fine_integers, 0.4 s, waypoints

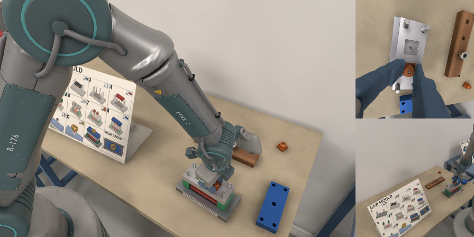R 492 -156 98, 22 14 -97, 97 7 23, 22. Base. Camera 154 -426 758, 45 57 -69, 75 -66 -6
49181,-15564,9809,20667,22426,3860,2214,0,0,0

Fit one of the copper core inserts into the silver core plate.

49191,-15554,9772,20680,22438,3851,3327,8,-1,0
